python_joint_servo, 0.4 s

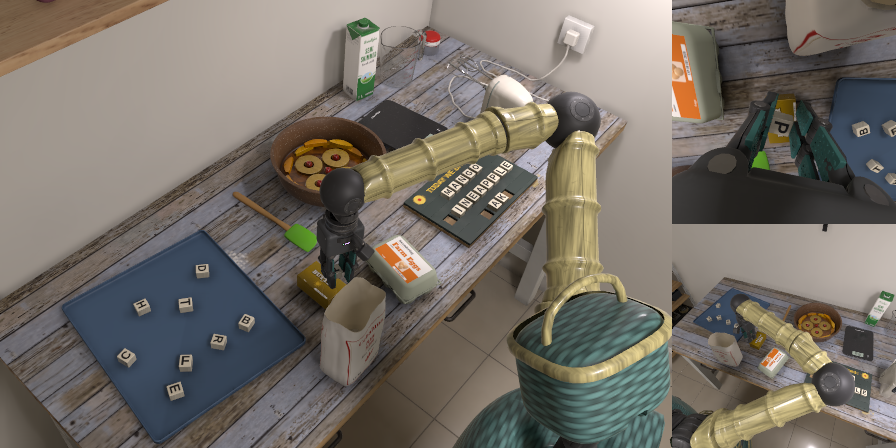R joints 142 58 53 125 -64 -83 -89, 562 -260 122, 0 1 -100, 55 83 1, 27. Torso joints 480. Base. Camera 147 506 1217, 33 -59 -74, -85 -52 4
arm.servo_j([2.476, 1.009, 0.922, 2.183, -1.113, -1.451, -1.559])
arm.gripper.move(0.027)
torso.move(0.480)
base.move(0.000, 0.000, 0.000)

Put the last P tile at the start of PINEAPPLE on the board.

arm.servo_j([2.590, 1.219, 0.836, 2.208, -1.176, -1.590, -1.399])
arm.gripper.move(0.000)
